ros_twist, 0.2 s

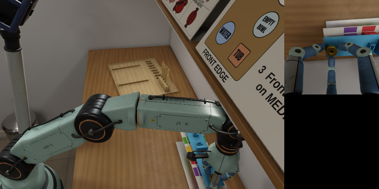R 590 -168 136, 1 2 -100, 55 83 2, 34, tips 0 -25 146, 22 13 147, -22 12 147. Base. Camera 320 -516 756, 10 78 -62, 99 -12 0

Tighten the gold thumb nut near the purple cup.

twist: {linear: {x: -0.006, y: 0.001, z: 0.000}, angular: {x: -0.04, y: 0.00, z: 2.23}}
gripper: {position: 0.034}
thumb: {thumb_x: 0.000, thumb_y: 0.000, thumb_z: 0.000}
index: {index_x: 0.000, index_y: 0.000, index_z: 0.000}
middle: {middle_x: 0.000, middle_y: 0.000, middle_z: 0.000}
cmd_vel: {linear: {x: 0.000, y: 0.000}, angular: {z: 0.00}}
